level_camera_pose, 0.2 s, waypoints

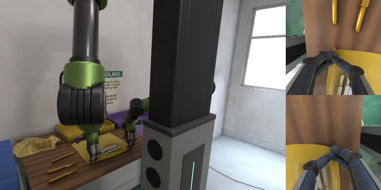R -56 475 881, 7 100 -7, 66 -10 -74, 0, tips 0 0 144, 12 1 146, -12 2 146. L -223 475 733, 6 99 -8, -66 10 74, 0, tips 0 4 146, 12 -6 147, -12 -6 147. Base. Camera 1344, 1 21 98, 100 -4 0
R486619470507600493566490426000t500500500i500500500m500500500 L444619433506599492434510574000t500500500i500500500m500500500 B500500500

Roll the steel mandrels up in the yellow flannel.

R486617470509599490566487426000t500521487i500481489m500481489 L444617434509599490434514574000t500474484i500522489m500522489
